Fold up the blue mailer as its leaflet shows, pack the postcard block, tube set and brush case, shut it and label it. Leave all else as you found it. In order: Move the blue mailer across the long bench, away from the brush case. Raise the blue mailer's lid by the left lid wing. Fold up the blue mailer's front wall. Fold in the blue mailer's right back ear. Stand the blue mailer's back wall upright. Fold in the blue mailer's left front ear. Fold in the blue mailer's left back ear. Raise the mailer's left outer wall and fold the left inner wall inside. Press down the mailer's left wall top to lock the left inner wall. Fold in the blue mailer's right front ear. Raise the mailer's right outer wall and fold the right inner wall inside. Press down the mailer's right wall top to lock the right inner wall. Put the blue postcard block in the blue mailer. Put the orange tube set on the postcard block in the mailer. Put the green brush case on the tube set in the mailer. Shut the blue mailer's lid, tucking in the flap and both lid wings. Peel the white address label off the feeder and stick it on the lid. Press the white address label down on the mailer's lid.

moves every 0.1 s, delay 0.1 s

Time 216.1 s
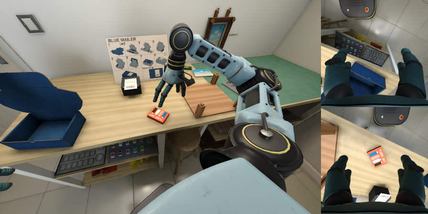C547 R507580335491599494420489441112t519434631i519566631m481566631r481434631e580557323 L391580249508599506420510441112t519566631i519434631m481434631r481566631e382553174 E464547

B492489510
B487480517
B482473523
B478466528
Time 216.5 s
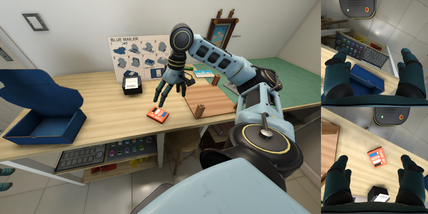C547 R508580335492599494420490441112t519434631i519566631m481566631r481434631e581557322 L392581249509599506420511441112t519566631i519434631m481434631r481566631e381553176 E464547

B474460533
B471454538
B469450542
B466446546
